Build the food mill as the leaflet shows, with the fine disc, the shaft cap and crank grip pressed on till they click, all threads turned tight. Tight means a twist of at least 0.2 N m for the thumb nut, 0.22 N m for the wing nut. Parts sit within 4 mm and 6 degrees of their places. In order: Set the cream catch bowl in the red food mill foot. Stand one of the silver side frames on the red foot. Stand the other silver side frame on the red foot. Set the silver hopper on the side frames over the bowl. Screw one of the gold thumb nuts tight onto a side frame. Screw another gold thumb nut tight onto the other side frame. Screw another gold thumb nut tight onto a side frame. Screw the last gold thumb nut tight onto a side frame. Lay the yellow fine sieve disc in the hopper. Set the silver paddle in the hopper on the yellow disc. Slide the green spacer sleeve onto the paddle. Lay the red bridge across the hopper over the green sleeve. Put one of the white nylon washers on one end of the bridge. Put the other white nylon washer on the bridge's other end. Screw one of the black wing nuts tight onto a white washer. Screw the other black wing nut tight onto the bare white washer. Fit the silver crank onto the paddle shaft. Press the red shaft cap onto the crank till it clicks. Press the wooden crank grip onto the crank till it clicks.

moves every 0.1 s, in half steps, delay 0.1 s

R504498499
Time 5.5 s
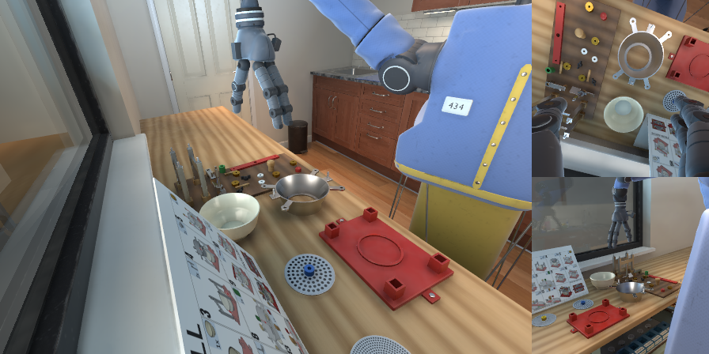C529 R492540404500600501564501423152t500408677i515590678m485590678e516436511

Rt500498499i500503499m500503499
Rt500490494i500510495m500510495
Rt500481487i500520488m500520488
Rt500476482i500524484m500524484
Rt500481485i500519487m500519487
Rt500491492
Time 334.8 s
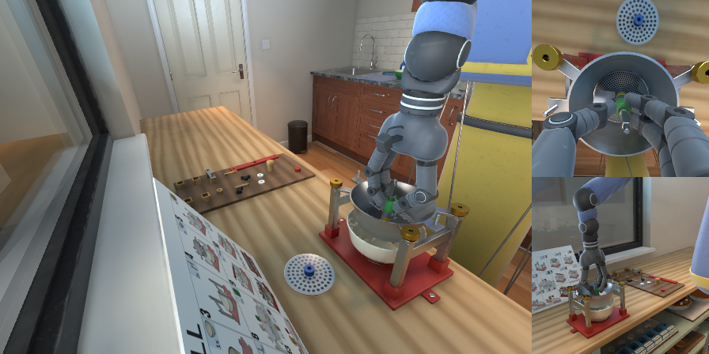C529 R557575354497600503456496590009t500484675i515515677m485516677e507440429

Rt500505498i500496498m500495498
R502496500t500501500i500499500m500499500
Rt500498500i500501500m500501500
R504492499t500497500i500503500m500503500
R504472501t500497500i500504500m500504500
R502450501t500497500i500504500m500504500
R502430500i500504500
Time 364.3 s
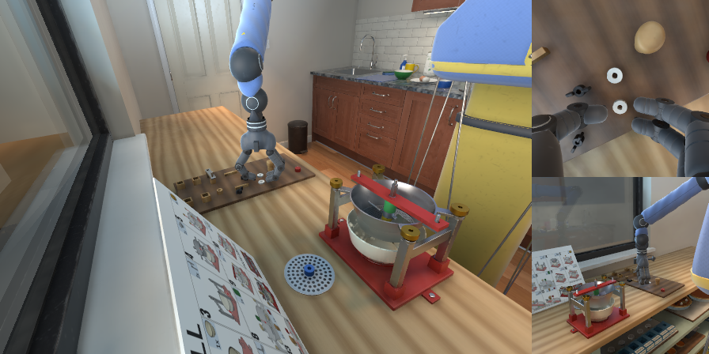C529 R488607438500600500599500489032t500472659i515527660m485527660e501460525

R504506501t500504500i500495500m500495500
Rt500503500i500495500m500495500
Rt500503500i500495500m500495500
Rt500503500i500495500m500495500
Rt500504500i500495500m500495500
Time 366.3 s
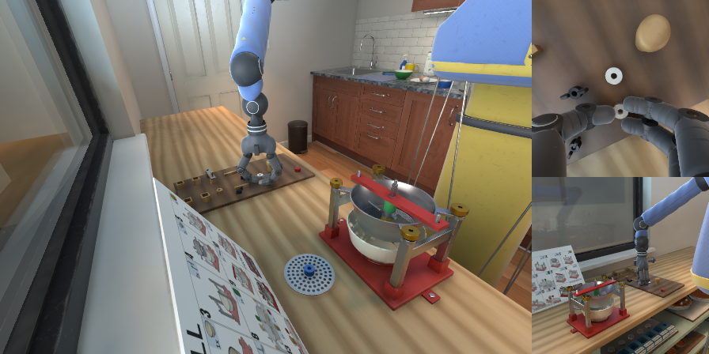C529 R488609438500600500599500489008t500482658i515513660m485513660e501462525

R520464479e497480495
R537450458
R551440439
R562434422500498500500
R566432414t500505498i500495497
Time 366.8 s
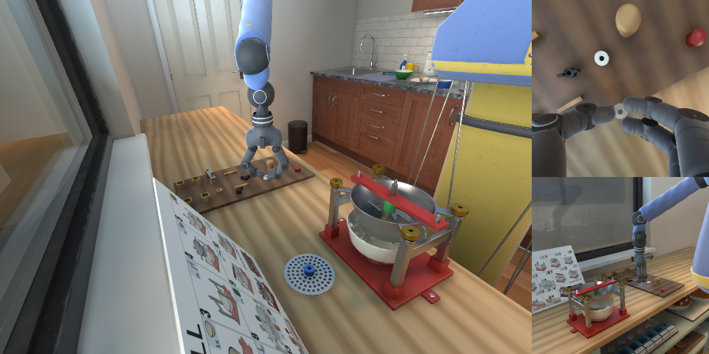C529 R495600430500600500599500489008t500482658i515513660m485513660e500457521

R566432412502498500500m500495497e482472424
R565432411502496500500
R563430409
R561434410500498500500e490466416
R558432406500498500500
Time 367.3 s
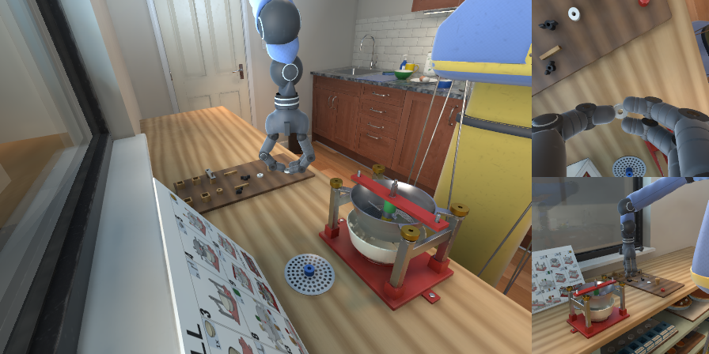C529 R511583407499600500600501491008t500482658i515513660m485512660e496450501

R557436404500496500500
R556436400
R554442399500496498500e505472400
R551448395e510468395
R553458393500498500500e519446382
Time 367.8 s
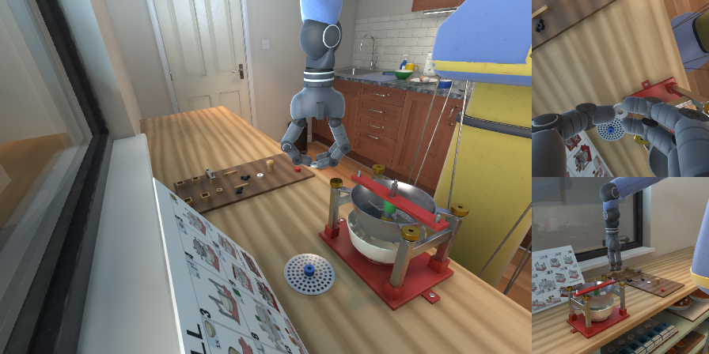C529 R525566381500600500600500493008t500482658i515513660m485512660e496441476

R561472395500498500500e526454377
R570480395500496500500e528476382
R577488400e527500391
R582496404500498500500e530510394
R587500407e536514393
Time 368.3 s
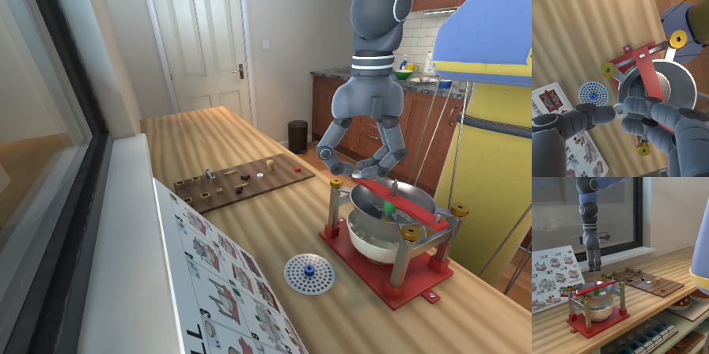C529 R540560354500600500600500496008t500482658i515513660m485512660e502433444

R590504411498498500500e539520396
R589506417e541518404
R578512430
R558518449
R536518469i500494497
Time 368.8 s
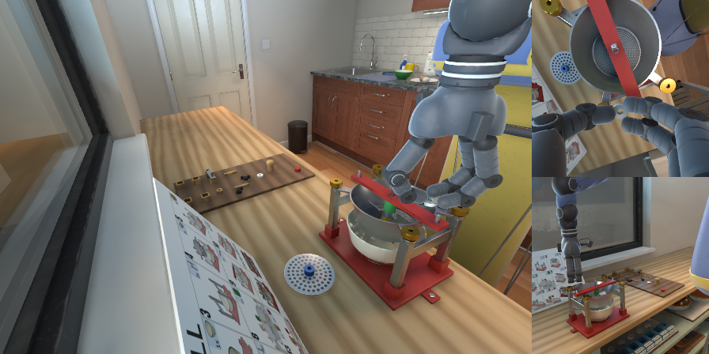C529 R562562332500600500600500497008t500482658i515513660m485512660e513436417

R516512488
hold
hold
R504498499
hold
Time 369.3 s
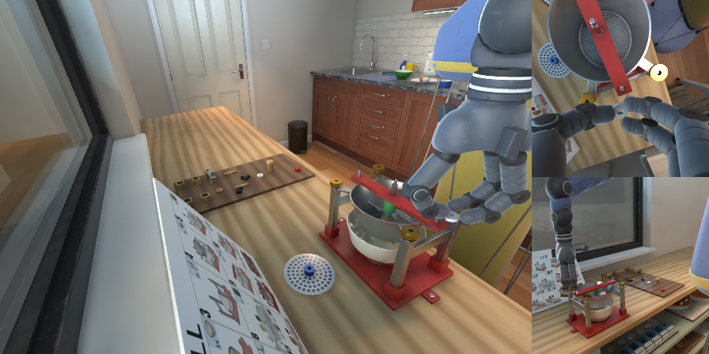C529 R566564328500600500600500497008t500482659i515512660m485512660e515439412

hold
R504498499
R504498499
hold
hold
R504500518
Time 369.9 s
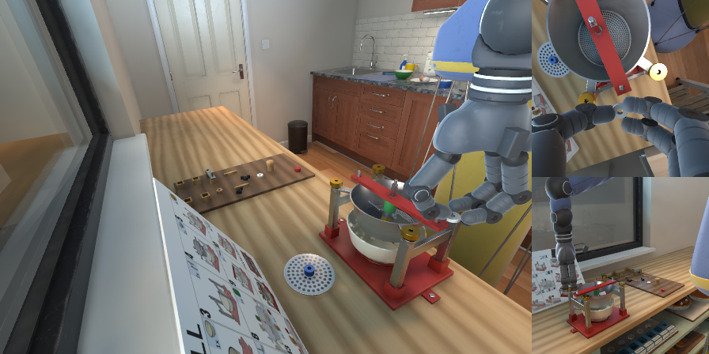C529 R566565327500600500600500497008t500482659i515512660m485512660e515439412

R504502536
R504510536
R504514524
R504512509
hold
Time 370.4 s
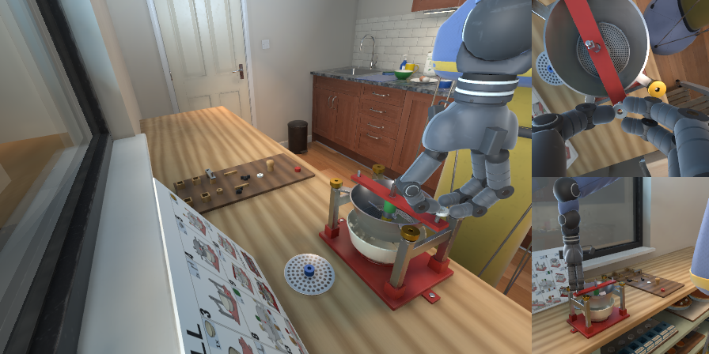C529 R566567334500600499600500497008t500482659i515512660m485512660e513440416

hold
hold
hold
hold
R502496501
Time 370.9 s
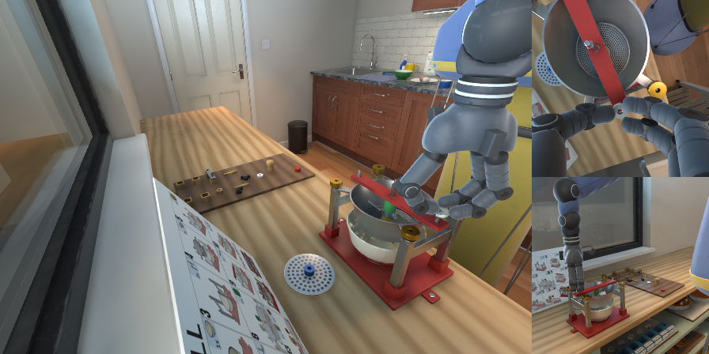C529 R566567334500600500600500497008t500482659i515512660m485512660e513441416

R500496502i500494496m500496498
hold
hold
hold
R504500499
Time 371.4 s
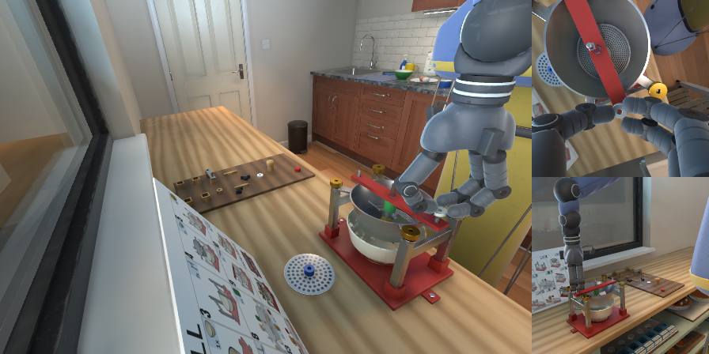C529 R566567334500600500600500497008t500481659i515512659m485512660e513441417

R504502499502498500500
R504504499
R504504499500500500500
R504506499
R504504499
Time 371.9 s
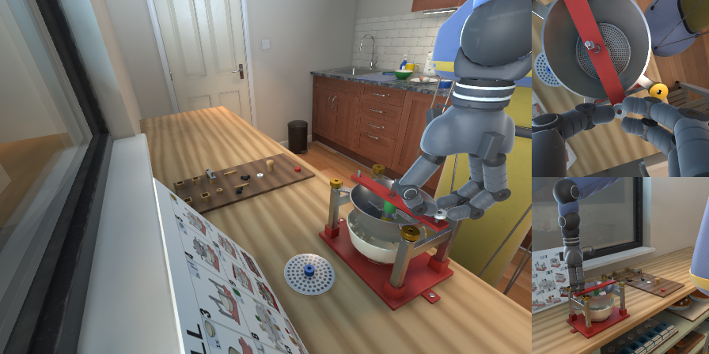C529 R566568334500600500600500498008t500481659i515512659m485512660e513441416

R504506499
R504508499
R504508499
R504506499
R502504500
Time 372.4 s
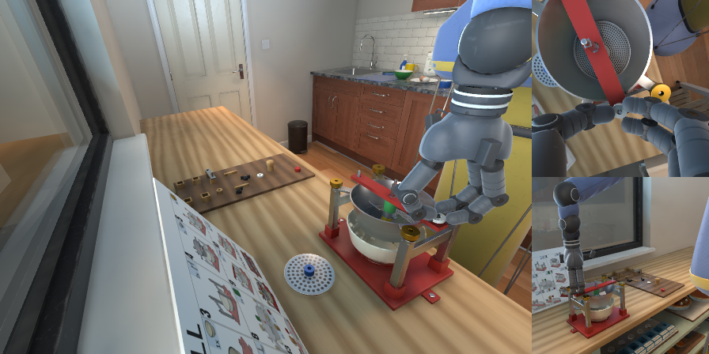C529 R566571334500600500600500498008t500481659i515512659m485512660e513443416

R502504500
R502504500
hold
R504498499
hold
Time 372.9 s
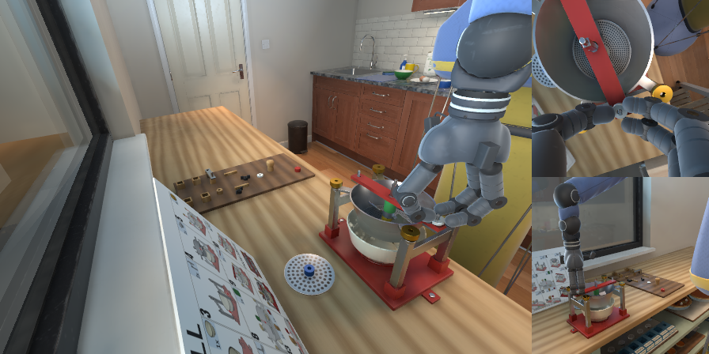C529 R566572334500600500600500497008t500481659i515512659m485512660e513444416

hold
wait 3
Rt500504498i500497498m500498499
R502496500t500501500i500499500m500499500
R502494500t500499500i500501500m500501500
Rt500497500i500503500m500503500
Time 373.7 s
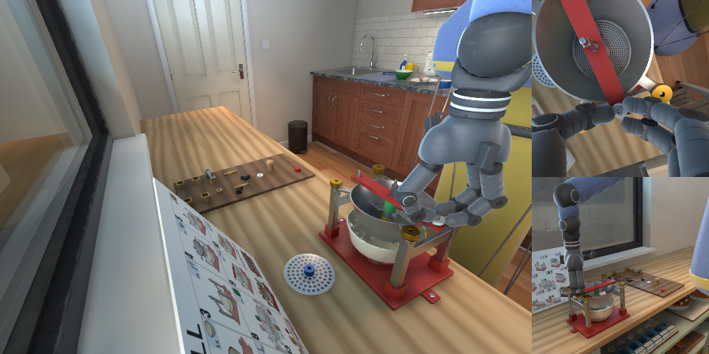C529 R566571334500600500600500497008t500481659i515512659m485512660e513444416

R504496501t500496500i500504500m500504500
R504496501t500493500i500509500m500509500
R504494499t500497499m500508500
R502490500t500500499i500504500m500504500
R502476500t500497500i500507501m500507500
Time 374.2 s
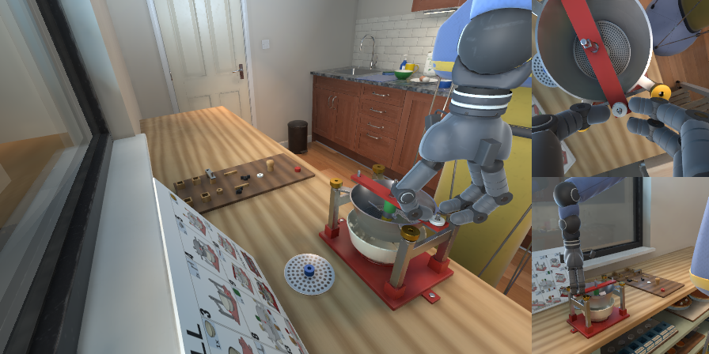C529 R566570334500600500600500498023t500475659i515520659m485521660e513443416

R500456502e496470511
R492440516e498430519
R478434536500502500500i500502500e493416539
R458448564500506500500e476440572
R443468588502512500500e460472600
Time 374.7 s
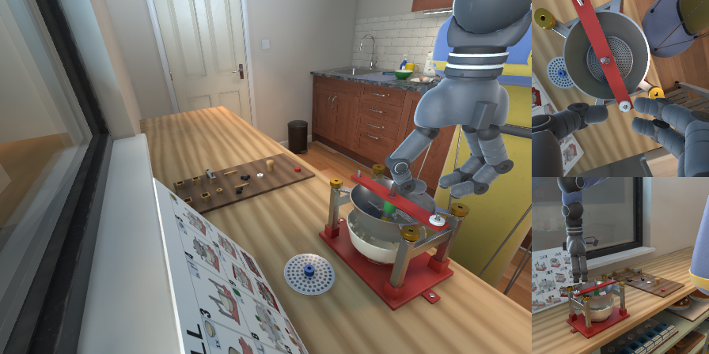C529 R563558339500600499600500497032t500472659i515526660m485527660e512431421

R431488601502518500500e455494613
R430502603502522500500e457508615
R433514600502524500500e462514616
R435518598500526500500e468516617
R435522598500526500500e473522620
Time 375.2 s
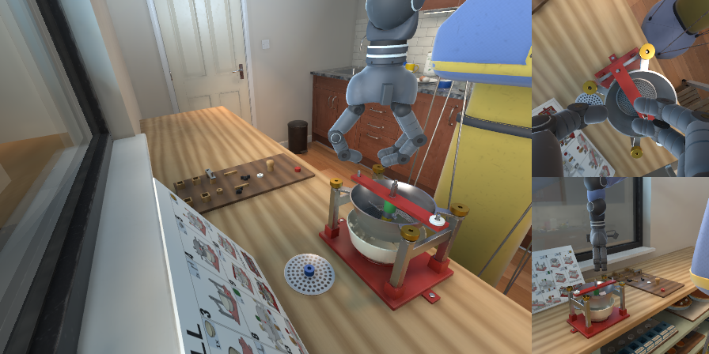C529 R545558365500600500598500479032t500472659i515526660m485527660e502428449

R433526600502526500500e477522621
R433532600502526501500e484528613
R433532598502526501500e487534618
R436534595500526500500e492546623
R438536593500526500500
